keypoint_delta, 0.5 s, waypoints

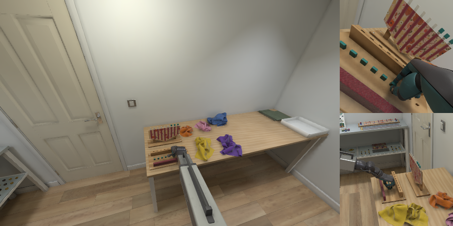R 33 867 693, -2 100 7, -24 -7 97, 0, tips 16 40 123, 16 60 122, 7 37 87, -8 32 78, -18 32 70. Base. Camera 1694, 0 51 86, 100 0 0

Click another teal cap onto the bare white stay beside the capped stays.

Rt506538477i507467484m500498494r500498493l502499494 B500500500
